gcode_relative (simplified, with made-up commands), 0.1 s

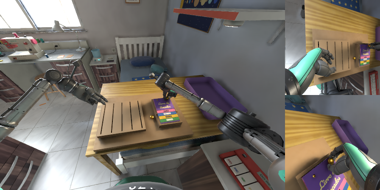R 573 -192 84, 0 0 -100, 57 -82 0, 18, tips 14 27 124, 23 60 125, 6 59 126, -10 41 57, -21 41 51. L 451 193 188, -38 -81 -45, -67 -9 73, 21, tips 11 -37 124, 21 -80 125, 4 -67 125, -10 -40 66, -22 -39 59. Base. Head -2 41. Camera 104 -3 556, 73 -2 -69, -3 -100 0

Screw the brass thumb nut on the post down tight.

T1 G91 G1 X-0.6 Y-0.2 Z-0.2 A0.1 B-0.3 C0.5 S3.2
T1 M100 (thumb) -0.8 -6.0 2.0
T1 M100 (index) 0.7 2.5 0.5
T1 M100 (middle) 0.0 3.8 2.0
